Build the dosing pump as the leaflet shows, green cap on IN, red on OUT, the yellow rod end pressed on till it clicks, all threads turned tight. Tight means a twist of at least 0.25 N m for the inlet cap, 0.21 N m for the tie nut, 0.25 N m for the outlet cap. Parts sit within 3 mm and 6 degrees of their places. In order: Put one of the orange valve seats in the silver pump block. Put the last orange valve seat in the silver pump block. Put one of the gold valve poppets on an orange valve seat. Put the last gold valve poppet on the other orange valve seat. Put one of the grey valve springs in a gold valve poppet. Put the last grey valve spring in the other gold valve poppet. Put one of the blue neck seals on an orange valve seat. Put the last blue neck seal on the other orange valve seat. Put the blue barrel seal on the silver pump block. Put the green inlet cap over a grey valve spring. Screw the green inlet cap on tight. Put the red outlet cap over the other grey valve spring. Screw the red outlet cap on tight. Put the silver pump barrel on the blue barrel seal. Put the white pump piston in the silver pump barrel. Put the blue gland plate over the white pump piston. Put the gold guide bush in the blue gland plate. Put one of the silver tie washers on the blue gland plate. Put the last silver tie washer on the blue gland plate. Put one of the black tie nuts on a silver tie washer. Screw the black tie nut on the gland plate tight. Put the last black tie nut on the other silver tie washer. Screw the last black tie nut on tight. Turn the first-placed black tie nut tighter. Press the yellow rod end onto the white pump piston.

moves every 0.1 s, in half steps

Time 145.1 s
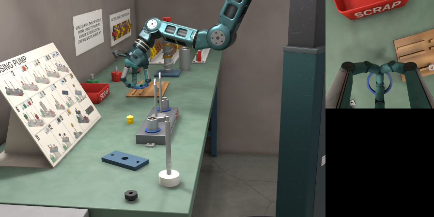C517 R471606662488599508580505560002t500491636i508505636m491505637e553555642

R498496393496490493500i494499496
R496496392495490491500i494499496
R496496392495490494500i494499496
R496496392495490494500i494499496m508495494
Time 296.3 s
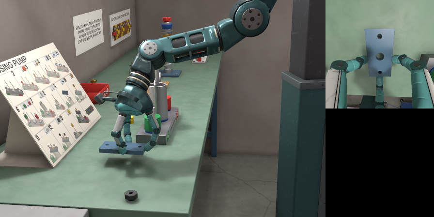C517 R479607522494600497558506582060t500461652i535520652m469518651e555529536

R503480523503436508500i479484492
R503482523505434509500i479484492
R502482525505436507500i479484492
R502482525505436507500i479484492
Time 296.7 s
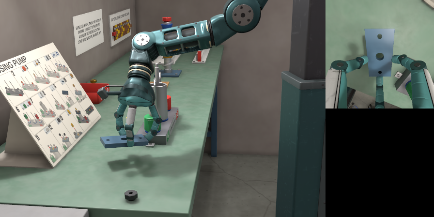C517 R479603527489599496513505599060t500461652i535520652m469518651e551526540

R500482524505436507500i479484492
R499482522507436507500i479484492
R499480522507436507500i480483492
R499480522507436505500i480483492
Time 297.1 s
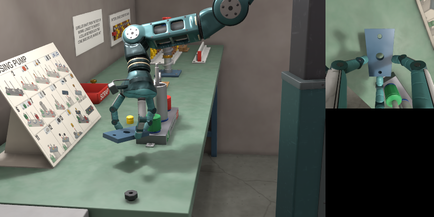C517 R479599531486599495465500594060t500461652i535520652m469518651e545522542

R497482522507438505500i480483492
R495482521509438507500i480483492m516490495
R495482523509438507500i480483492
R495480521509436505500i480482492
